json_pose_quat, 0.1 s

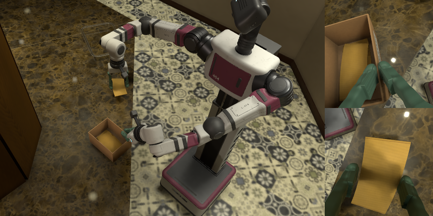R 353 -425 63, 7 11 -99, 83 -56 -1, 61. L 528 -186 73, 2 -70 -71, -100 -3 0, 1. Camera 1005 344 1124, -51 -38 -77, -68 73 9
{"right": {"position": [0.353, -0.425, 0.063], "rotation": [0.035, -0.881, -0.468, -0.056], "gripper": 0.061}, "left": {"position": [0.528, -0.186, 0.073], "rotation": [0.265, 0.664, -0.643, 0.274], "gripper": 0.001}}

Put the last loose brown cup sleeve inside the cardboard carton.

{"right": {"position": [0.393, -0.404, 0.083], "rotation": [0.041, -0.858, -0.506, -0.077], "gripper": 0.056}, "left": {"position": [0.529, -0.185, 0.073], "gripper": 0.000}}
